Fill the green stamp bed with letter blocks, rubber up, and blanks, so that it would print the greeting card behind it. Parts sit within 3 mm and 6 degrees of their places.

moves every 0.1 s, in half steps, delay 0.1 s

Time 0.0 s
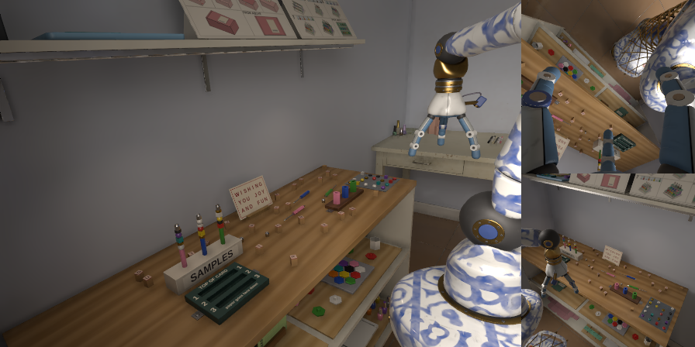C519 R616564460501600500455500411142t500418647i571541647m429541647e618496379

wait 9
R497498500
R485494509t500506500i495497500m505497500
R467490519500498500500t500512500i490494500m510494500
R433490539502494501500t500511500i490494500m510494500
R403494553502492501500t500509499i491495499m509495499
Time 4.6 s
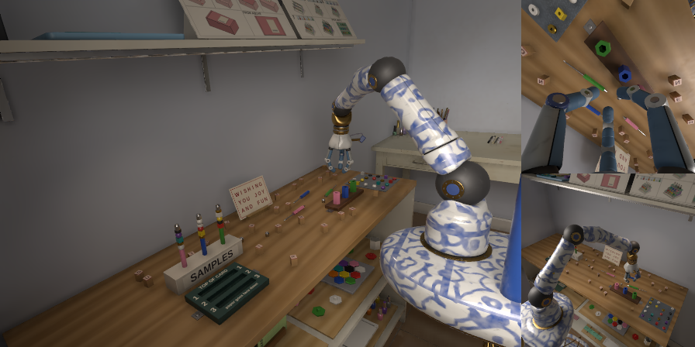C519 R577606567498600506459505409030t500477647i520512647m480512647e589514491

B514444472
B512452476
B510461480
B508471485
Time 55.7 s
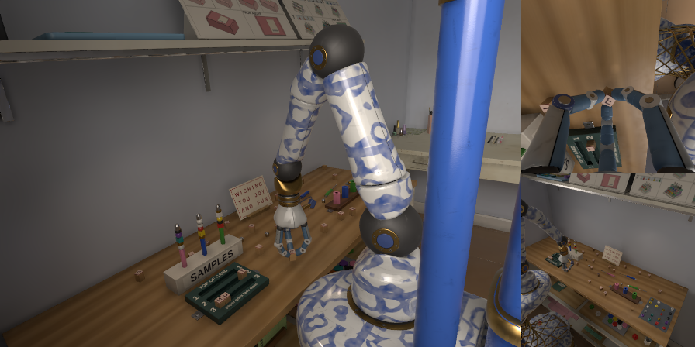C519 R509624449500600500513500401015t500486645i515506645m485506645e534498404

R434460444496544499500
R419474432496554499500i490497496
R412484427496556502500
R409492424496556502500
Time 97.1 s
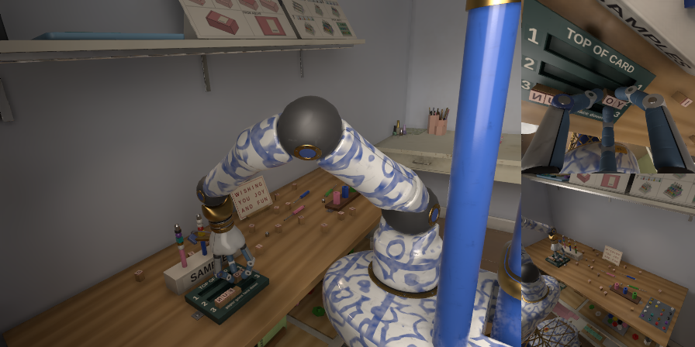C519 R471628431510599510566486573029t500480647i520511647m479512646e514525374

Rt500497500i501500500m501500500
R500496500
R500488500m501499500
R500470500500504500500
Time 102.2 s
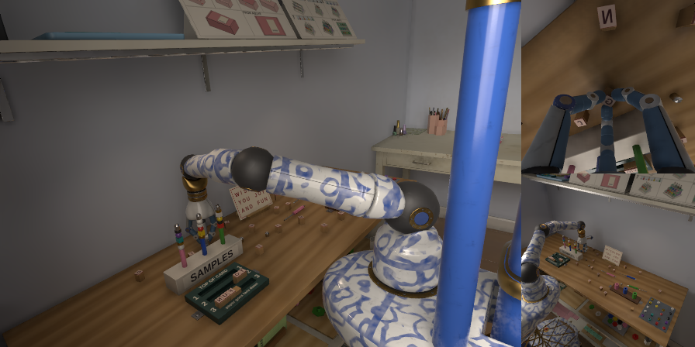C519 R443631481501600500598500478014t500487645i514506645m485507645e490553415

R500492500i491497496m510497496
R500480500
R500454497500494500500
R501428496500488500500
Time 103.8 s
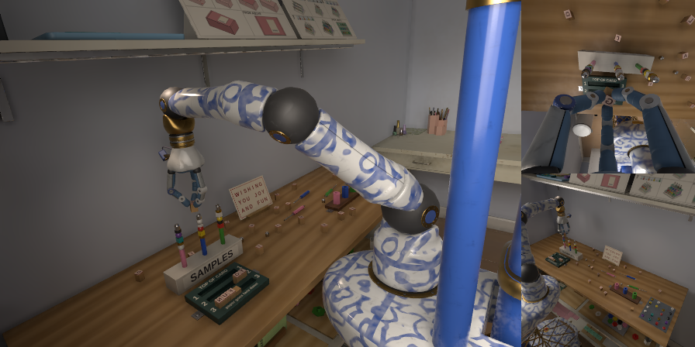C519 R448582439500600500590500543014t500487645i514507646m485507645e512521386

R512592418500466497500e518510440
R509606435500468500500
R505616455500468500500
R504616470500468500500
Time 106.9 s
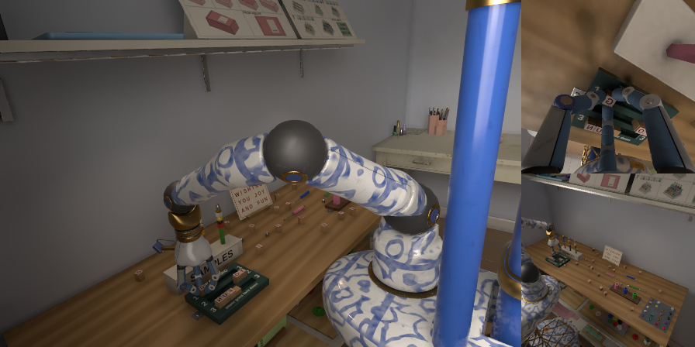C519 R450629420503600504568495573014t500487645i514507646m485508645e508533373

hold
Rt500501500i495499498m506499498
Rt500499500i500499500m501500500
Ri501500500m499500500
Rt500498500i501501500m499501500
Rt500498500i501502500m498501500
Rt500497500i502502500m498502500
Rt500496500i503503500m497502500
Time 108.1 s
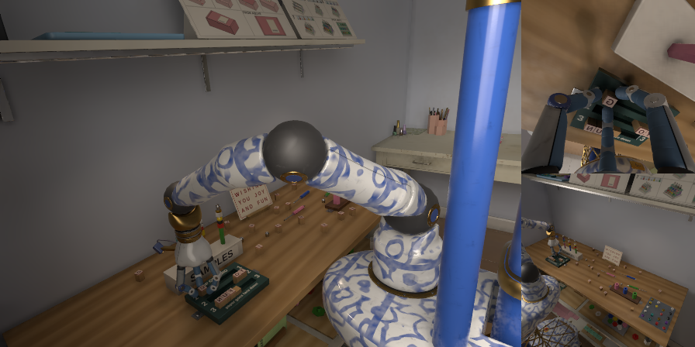C519 R450629420503600504568495573027t500480645i519511646m481510646e508533373

R500486500t500498501m499501501
R508472506500498500500
R520456516500492500500
R544452535500480500500t500499500
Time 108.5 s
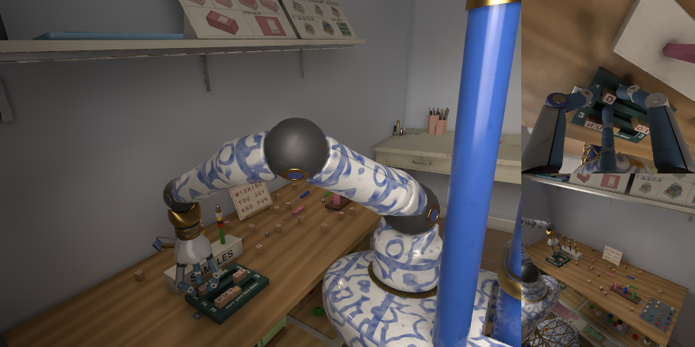C519 R451625421503600504567495574030t500477646i520511646m479511647e510530374

R569458558497468500500
R588470576497462500500e538440539
R597480583500458500500
R602488584501458498500
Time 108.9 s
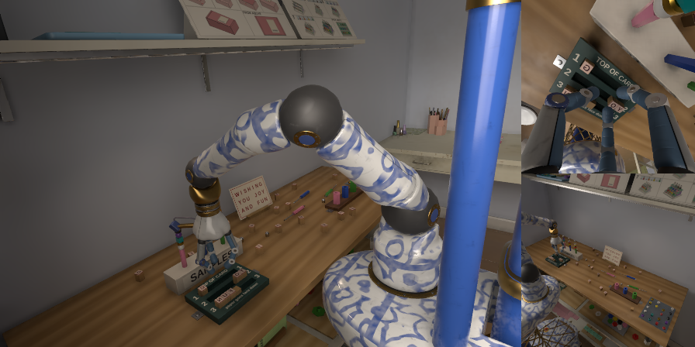C519 R466617434501600503548497588031t500476646i520511646m479511647e519517381

R602490587500458500500
R601492589498458499500
R600494586500456497500
R600496586501456498500e534470563
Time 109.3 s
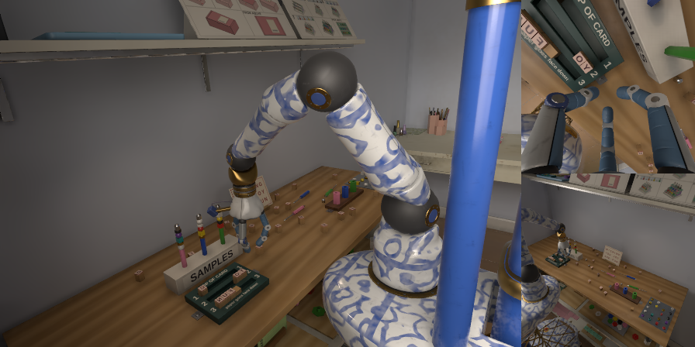C519 R489615453500600502515498599031t500476646i520511646m479511647e527507396

R602496587501458498500
R601496589500458497500
R599498587500458497500
R599500587501458498500
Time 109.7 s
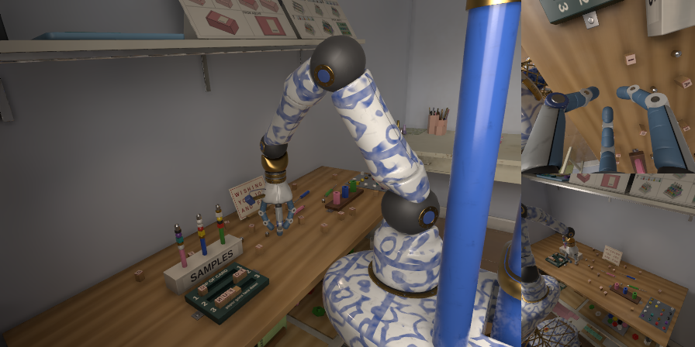C519 R508615468500600501488499599031t500476646i520511646m479511647e534502410

R602500587501458498500
R601500589500460497500e505506563
R601502589500466497500e499512566
R599504587501474498500e498516570
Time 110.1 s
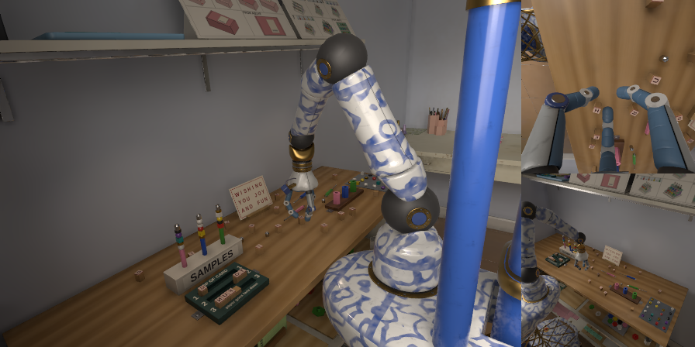C519 R529615486500600500460500592031t500476646i520511646m479511647e537503424

R600504586501484498500
R600506586
R599508587
R597512586
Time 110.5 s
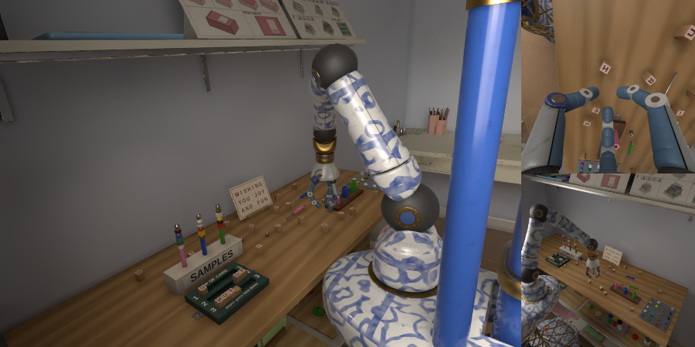C519 R550616504500600499451501587031t500476646i520511646m479511647e538508440

R596518582e515540584
R581520568e515538571
R556520548
R528514525
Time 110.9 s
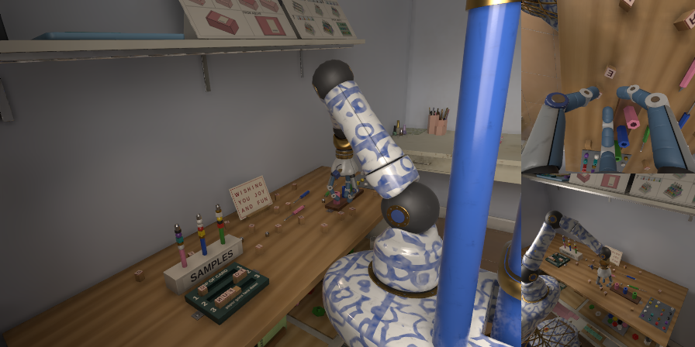C519 R568620519500600499451501587031t500476646i520511646m479511647e542515456

R510506510
hold
R500500500
hold
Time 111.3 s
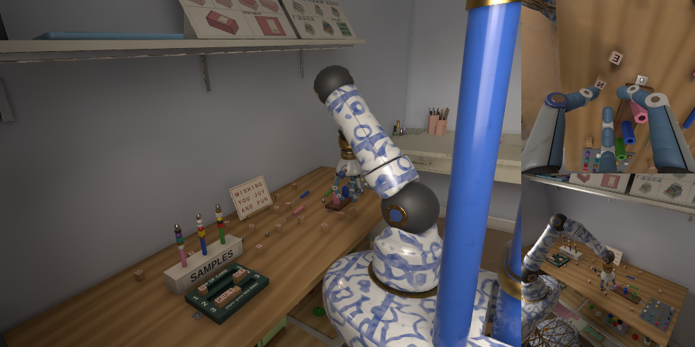C519 R570621521500600499451500587031t500476646i520511646m479511647e542516457

hold
hold
R502506494
R507512488
R509522482
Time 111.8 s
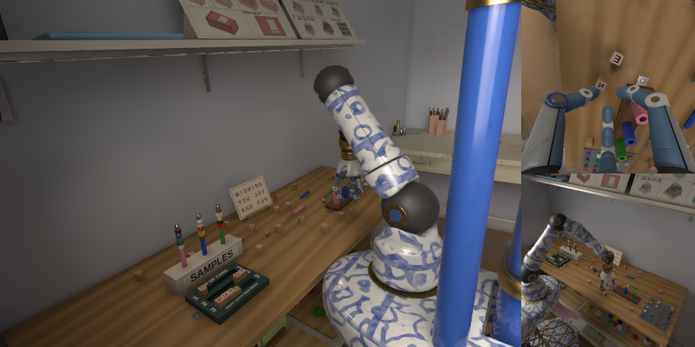C519 R571622520500600500452500587031t500476646i520511646m479511647e542516457

R512528479503502500500
R510530485
R506526492
R503522497
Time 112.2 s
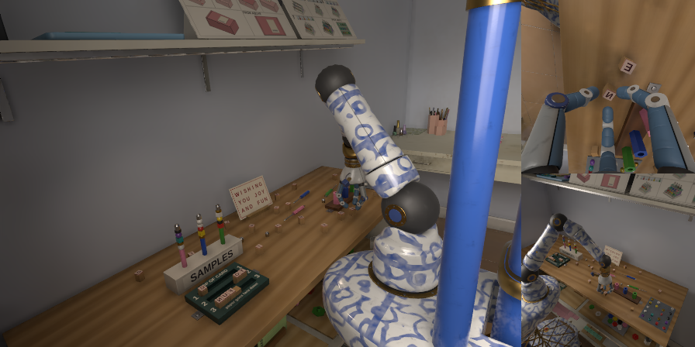C519 R573628517500600501452499588031t500476646i520511646m479511647e543516458

R501516498
R500508500
hold
hold
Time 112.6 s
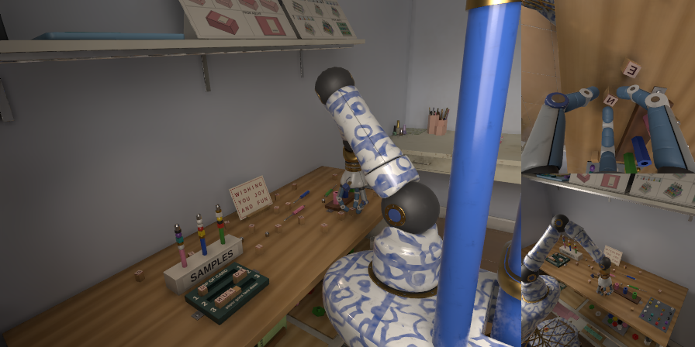C519 R573630517500600501452499588031t500476646i520511646m479511647e543517459

Rt500502500i498499500m503499499
Rt500508500i493497500m508496499
Rt500511501i490495501m511494500
Rt500507500i495497500m505497500
Rt500501499i497498498m504498498
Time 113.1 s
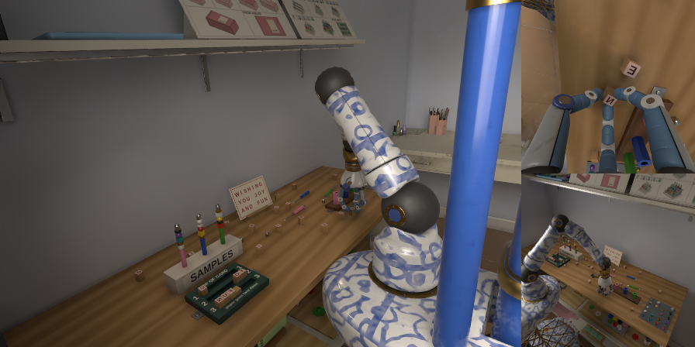C519 R573630517500600501452499588017t500485647i516508648m485507648e543517459

Rt500502497i493497495m507497495
Rt500504496i490495494m510496494
hold
Rt500503498i491497495
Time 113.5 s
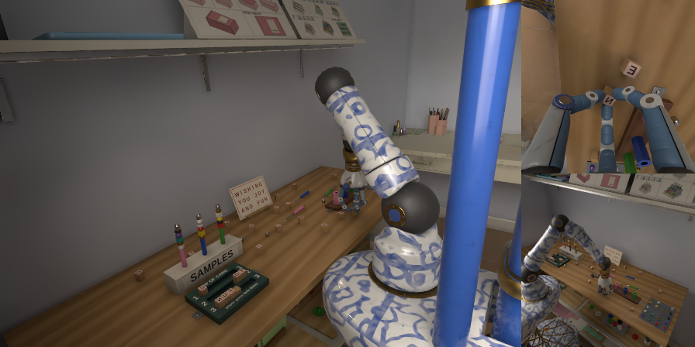C519 R573630517500600501452499588015t500486644i515507646m486506645e543517459

hold
hold
R498492499
R496480499500498500500
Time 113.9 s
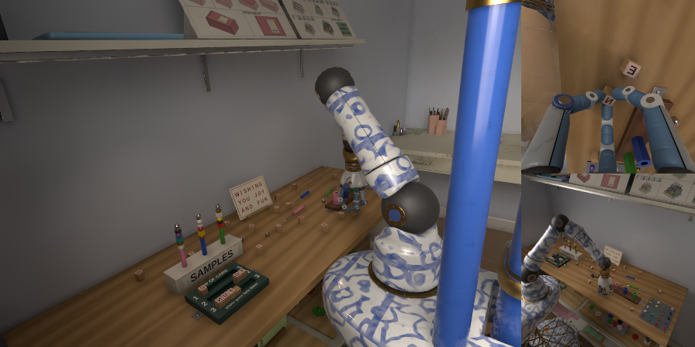C519 R573630517500600501452499588015t500486644i515507645m486506645e543517459

R485460490500492500500
R469446478500484500500
R441446455500470500500e492456430
R416456435500458500500e494454415
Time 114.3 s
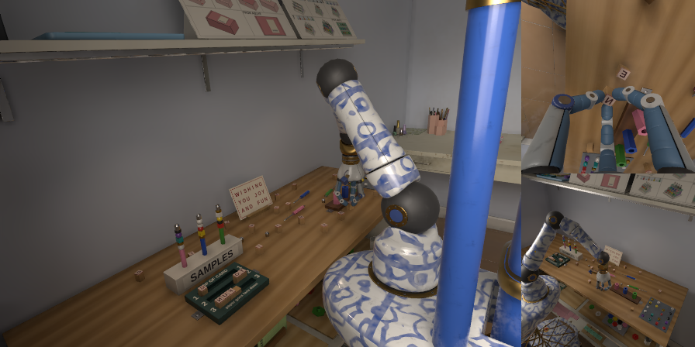C519 R566620512500600501442499581015t500486644i515507645m486506645e543510449

R401470423500452500500e502454409
R396478416499450502500e512460415
R394486415499450502500i491498496e517466424
R394490415499450502500e521474432
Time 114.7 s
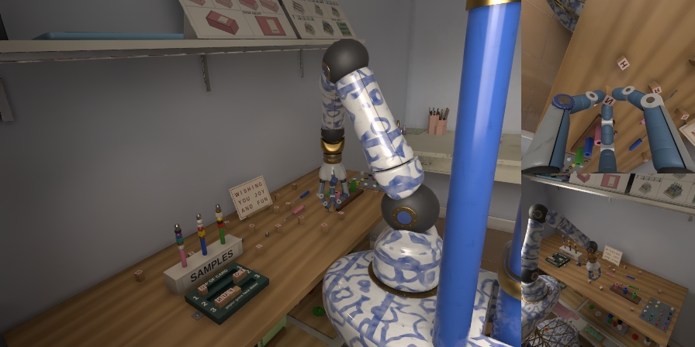C519 R545615496499600502417498556015t500486644i515507645m486506645e544501431

R394492415499450502500e521480442
R394492415499450502500
R394494415499450502500
R394496415499450502500t500502499
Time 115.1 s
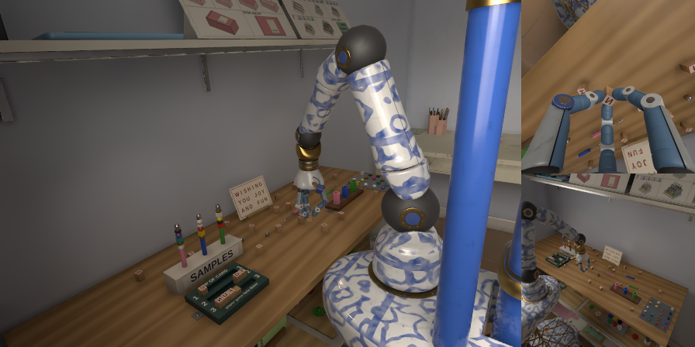C519 R523614478499600502403498523015t500486644i515507645m486506645e548498420

R393496416499450502500
R393498416497450503500
R394500415497450503500
R394502415499450502500
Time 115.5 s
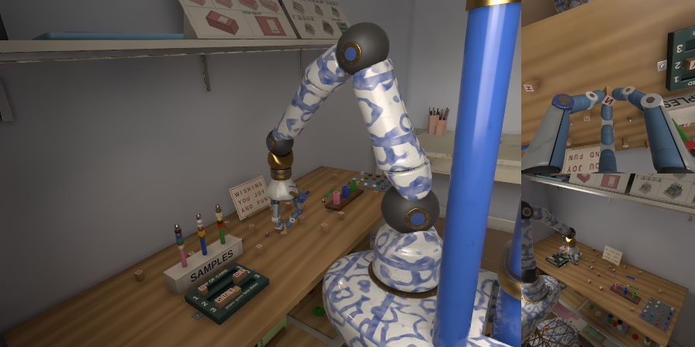C519 R500613461498600501401498487015t500486644i515507645m486506645e545498415

R393502416499450502500m509498495e455514476
R393504416497450503500
R393506416497450503500
R394508418497450503500m509498496
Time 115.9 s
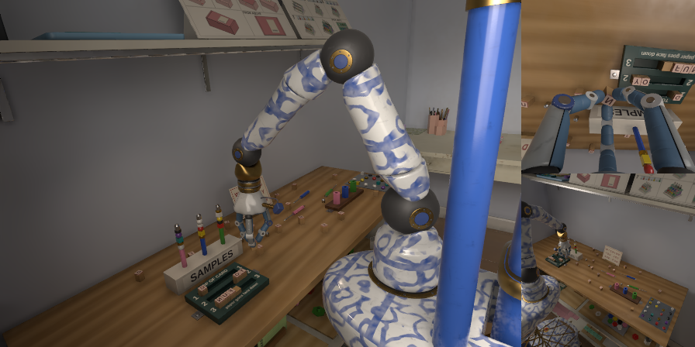C519 R478614443497600499412497453015t500486644i515507645m486506645e536502411

R393514419497450503500
R399522424497454503500
R422534440499464502500
R446542462500474503500
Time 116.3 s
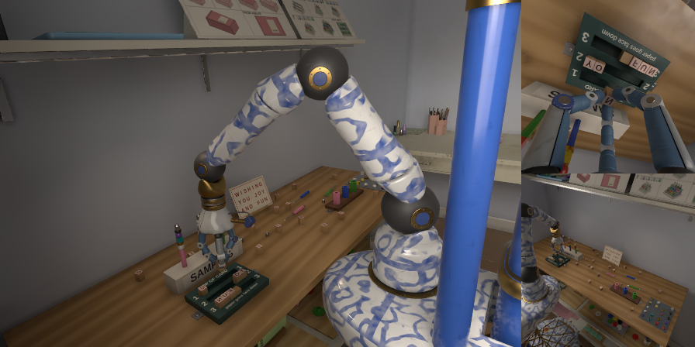C519 R458619428498600497431497427015t500486644i515507645m486506645e523509408

R473536483e467522494
R490524497497496503500e483512496
R499510502i490498496e494506501
R500504503e499502502
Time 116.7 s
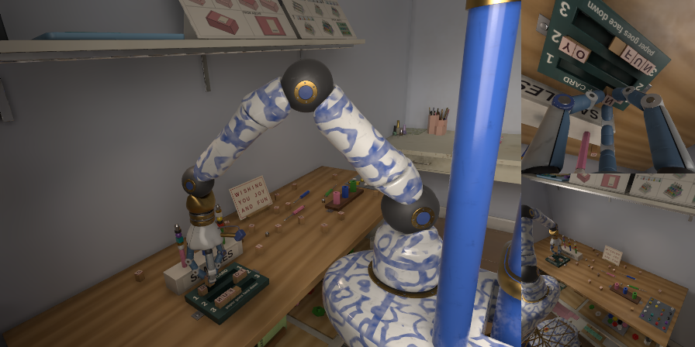C519 R455624426497600496436495423015t500486644i515507645m486506645e518512407

Re499500502
hold
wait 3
R500500500
R498502499501500498500
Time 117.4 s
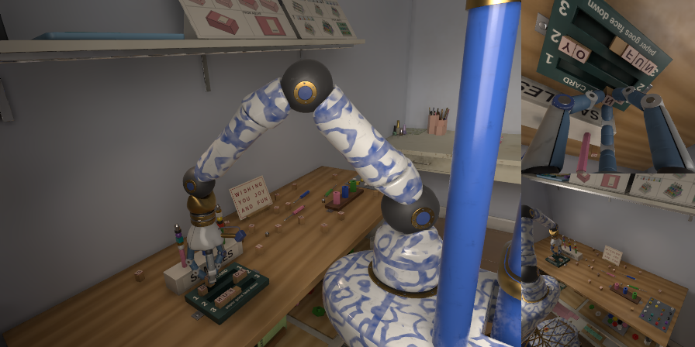C519 R455624426496600496436495423015t500486644i515507645m486506645e518512407

R497504497
R495506496501502498500
R495508496
R497510497
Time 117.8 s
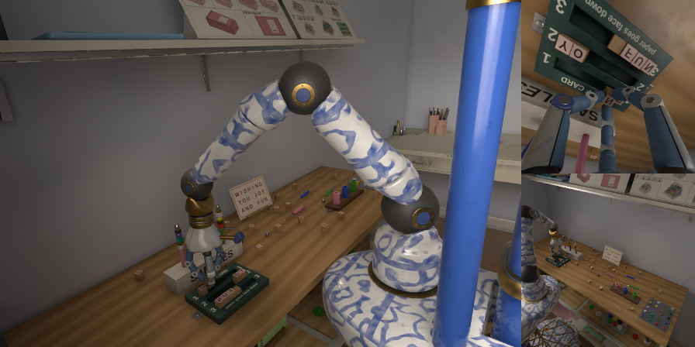C519 R454626425498600497435496424015t500486644i515507645m486506645e517513406

R498510499
R500508500
R500508500
R498510499m509499496
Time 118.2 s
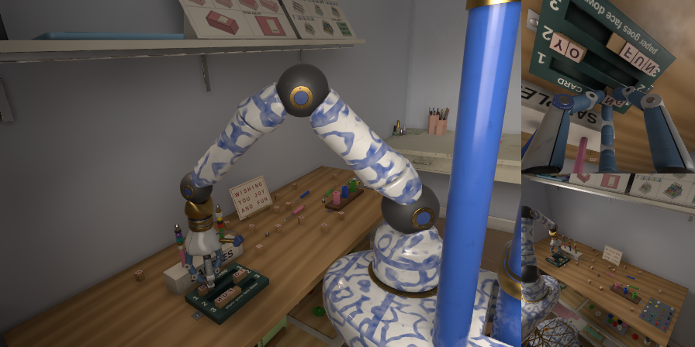C519 R454627425497600497435496424015t500486644i515507645m486506645e516514406

R497510497
R497506497t500499501i493499498m506500498
R497504497
R498502499
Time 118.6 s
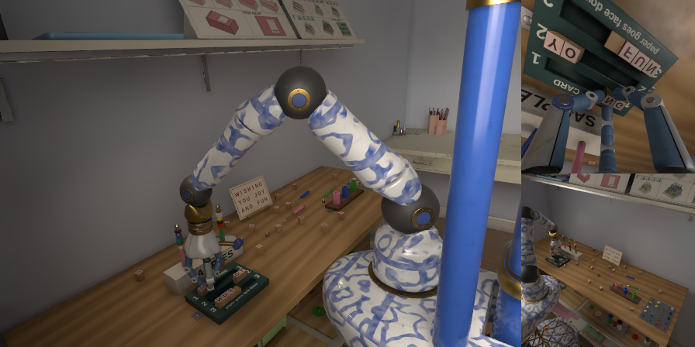C519 R453629424498600497435496424016t500485645i516507646m486506645e515515406

Rt500501499i494498497m505499498
hold
Rt500499500i497500499m503500499
Rt500499500i496500499m504500499
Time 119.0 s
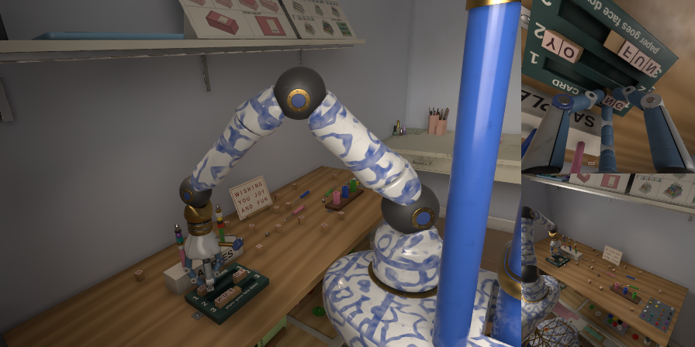C519 R453629424498600497435496424016t500485645i516507645m485506645e515515406

Rt500501500i494499498m505499498
Rt500501500i495499498m504500499
Rt500497501i499501500m500502500
Rt500493502i503504501m496504501
Rt500492501i504505501m494505501
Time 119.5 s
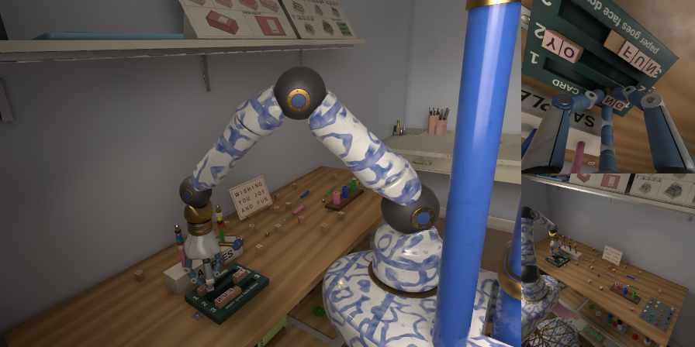C519 R453629424498600497435496424018t500483645i516508646m485507645e515515406

Rt500495501i504504501m494505501
Rm497503500
R500496500m499501500
R500488500
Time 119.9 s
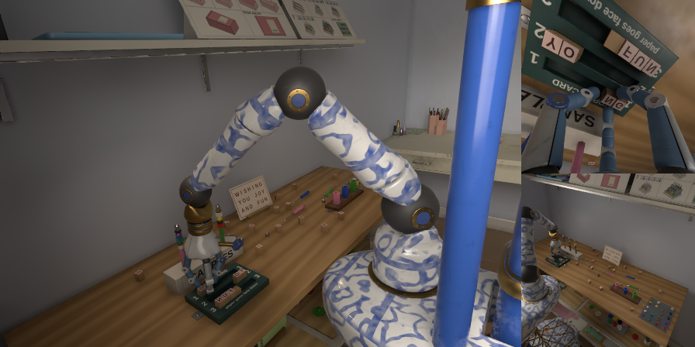C519 R453629424498600497435496424031t500477647i520512647m479512646e515515406

R509472505
R523456516500502500500
R545454536500506500500
R571464562501508498500
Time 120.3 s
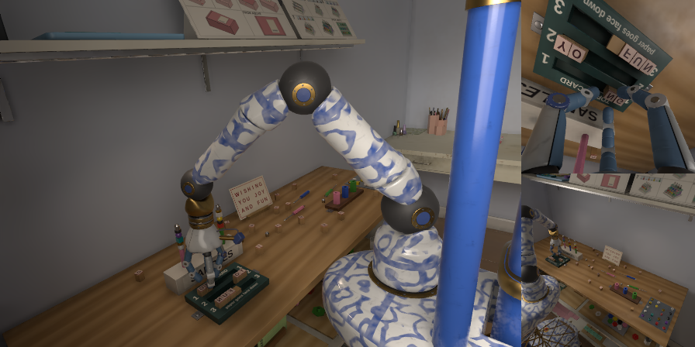C519 R456622426497600497434496425031t500477647i520512647m479512646e521510407

R586476582500508497500
R588486594500510497500
R585492602501510498500
R581494606503510497500e526490529
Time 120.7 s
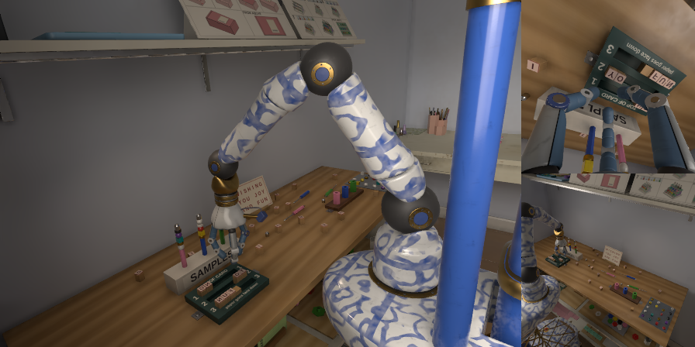C519 R473618444498600498430497429031t500477647i520512647m479512646e532504414

R576496610503510497500
R568500614503510497500
R562502617503510497500
R557504620501508498500
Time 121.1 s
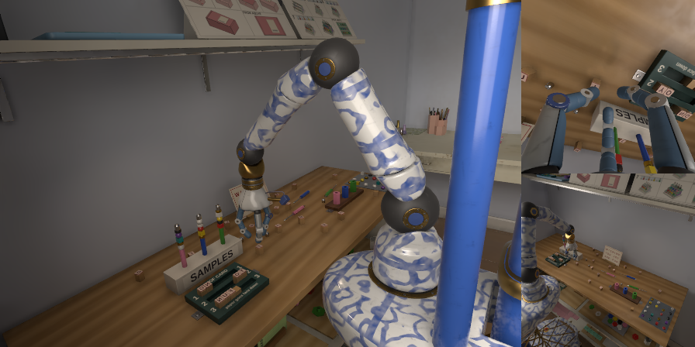C519 R489617467499600499425498434031t500477647i520512647m479512646e534504422

R550506620501508498500
R544510620503510497500
R534514602504508498500e477530551
R522514572503506500500
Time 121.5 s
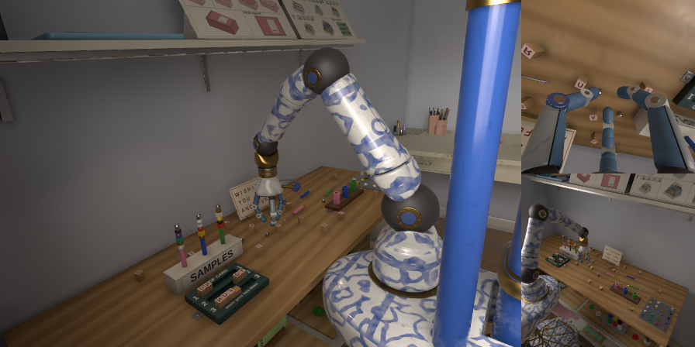C519 R500619491500600499421499439031t500477647i520512647m479512646e530509435

R510510539
hold
hold
R498500499
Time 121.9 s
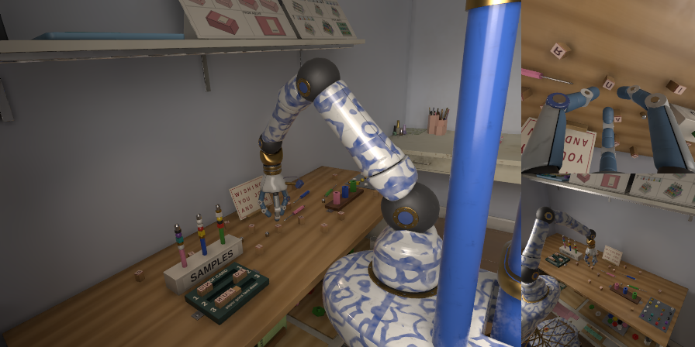C519 R502621498500600499420500441031t500477647i520512647m479512646e529511438

hold
hold
hold
R503506500
R507514501500502500500
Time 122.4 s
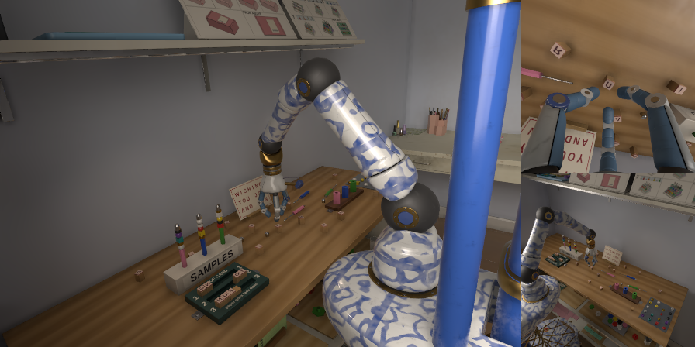C519 R502621498500600500420500441031t500477647i520512647m479512646e529511438

R511524499500504500500
R513530497
R507530498
R503526500
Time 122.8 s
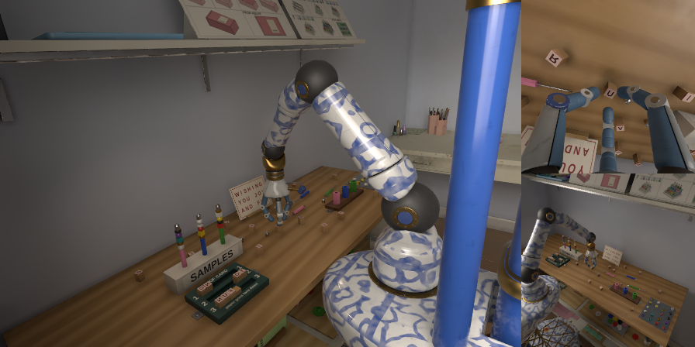C519 R504627498500600500419500442031t500477647i520512647m479512646e528513440

R501520498
R503514500
R500506500
R500502500
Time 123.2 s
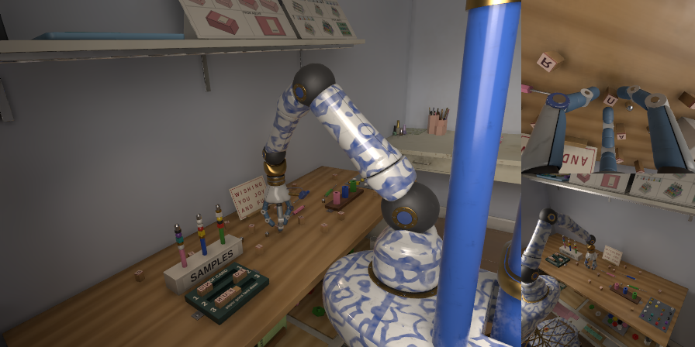C519 R504630498500600500419500442031t500477647i520512647m479512646e527514441

hold
Rt500503500i497498500m502499501
Rt500509500i492495500m506496501
Rt500512500i489494500m510494500
Rt500502499i497498499m503498499
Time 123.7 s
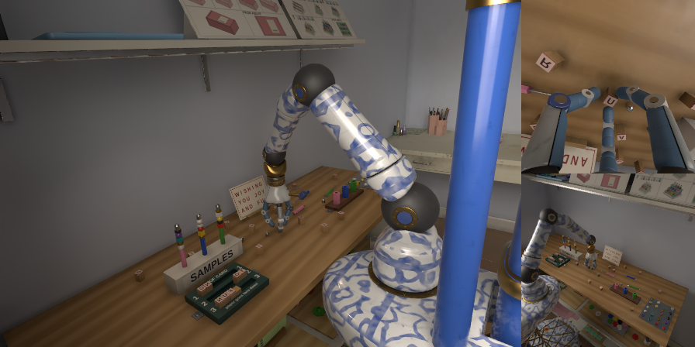C519 R504630498500600500419500442022t500482647i516510647m482510647e527514441

Rt500503497i494497496m507496496
Rt500505497i490495494m511495494
Rt500507497i489494494m511495494
Rt500505498
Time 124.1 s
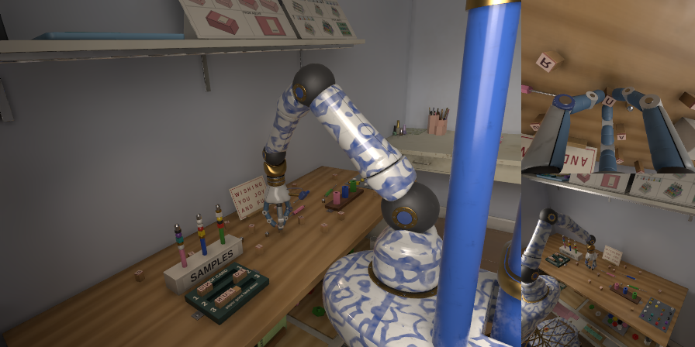C519 R504630498500600500419500442015t500487645i514507646m485507646e527514441

Ri489496495m511496495
hold
Rm510496495
R500498500
R499492502500502500500
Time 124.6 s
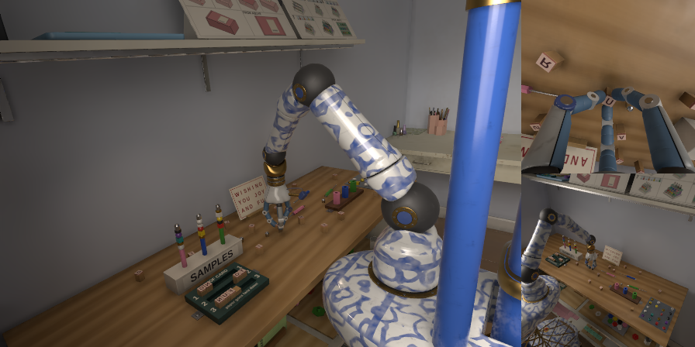C519 R504630498500600500419500442014t500487645i514506646m485507646e527514441

R497482500500504500500
R495466493500512500500
R491452482500528500500
R481454459500554500500
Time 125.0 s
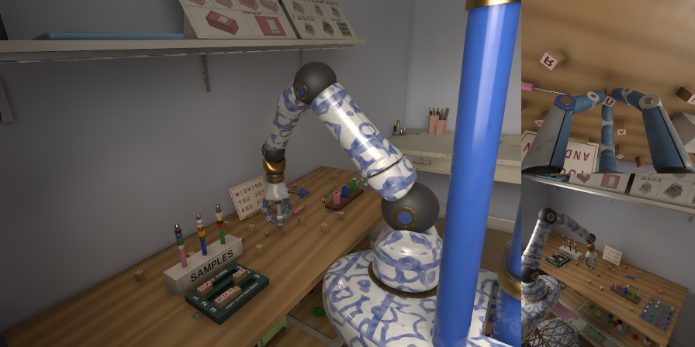C519 R503625497500600500415500447014t500487645i514506646m485507646e529511437

R471462438500576500500e495480437
R462474426499588502500e488484432
R459482421497592500500
R460488419497594500500
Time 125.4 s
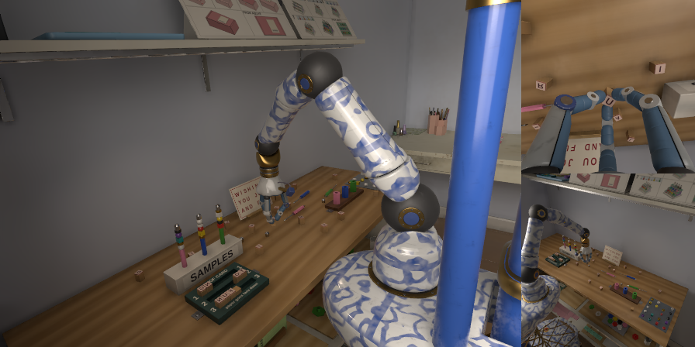C519 R497618485499600500400499499014t500487645i514506646m485507646e527507424

R460492416498594499500
R460494416500594500500
R458496418499594502500e491502434
R458496418499594502500e490506433
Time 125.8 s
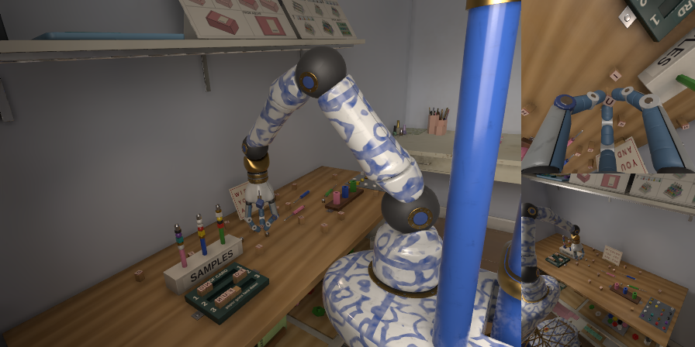C519 R488616467500600501422499562014t500487645i514506646m485507646e526507410

R460498416497594500500e490508433
R460500416499594502500i488497495m510497496e488512432
R460502419500594500500
R460502419500594500500
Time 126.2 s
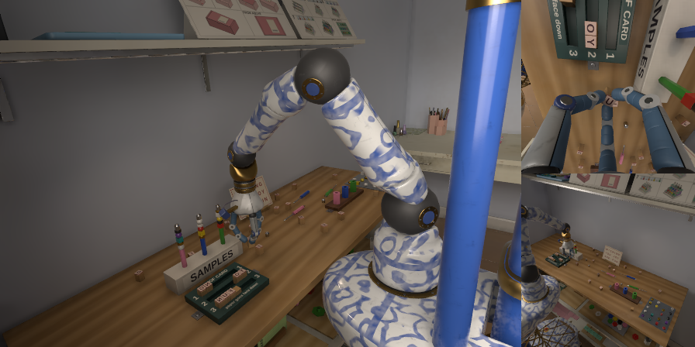C519 R479616450500600501478499597014t500487645i514507646m485507646e524509395

R460504419500594500500m511497495
R460508419499592502500
R462514423499586502500e484538431
R471524443498568499500
